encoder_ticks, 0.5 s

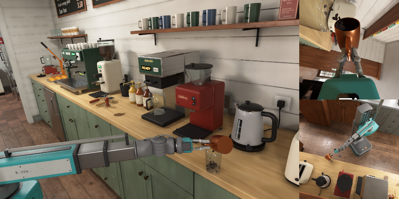R joints 78 90 90 -91 -11 158, 190 -841 162, 2 -100 0, 40 1 92, 10. Torso joints 562. Camera -547 -693 627, 94 9 -33, 7 -99 -7
2936,90,90,1008,1923,3845,10,562

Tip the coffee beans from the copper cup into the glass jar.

2924,89,89,946,1906,3781,0,562
